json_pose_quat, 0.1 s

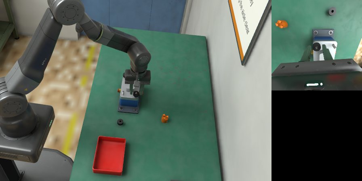R 531 238 109, 0 0 -100, -99 -14 0, 35. Base. Camera 591 -696 1175, -4 66 -75, 99 14 6
{"arm": {"position": [0.531, 0.238, 0.109], "rotation": [0.000, 0.756, -0.655, 0.001], "gripper": 0.035}, "base": [0.000, 0.000, 0.000]}

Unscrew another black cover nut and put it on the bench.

{"arm": {"position": [0.531, 0.237, 0.106], "rotation": [0.002, 0.615, -0.789, 0.001]}}
